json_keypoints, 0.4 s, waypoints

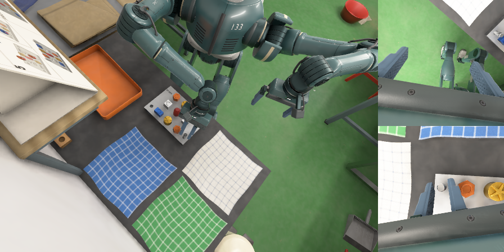R 498 30 67, 50 -7 -87, -14 -99 0, 25. L 356 270 237, 0 0 -100, 0 -100 0, 110. Base. Camera 769 12 800, -39 2 -92, -33 93 16
{"right": {"points": [438.9, 38.4, 171.1, 501.6, 52.0, 67.3, 495.2, 7.9, 67.2]}, "left": {"points": [356.5, 269.7, 357.1, 356.5, 204.6, 237.1, 356.4, 334.6, 237.1]}, "base": [0.0, 0.0, 0.000]}

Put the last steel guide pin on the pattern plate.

{"right": {"points": [444.6, -5.1, 195.6, 507.4, 8.0, 91.7, 500.6, -36.0, 91.7]}, "left": {"points": [356.3, 269.8, 357.2, 356.3, 204.7, 237.2, 356.3, 334.7, 237.1]}, "base": [-0.4, -0.2, 0.000]}
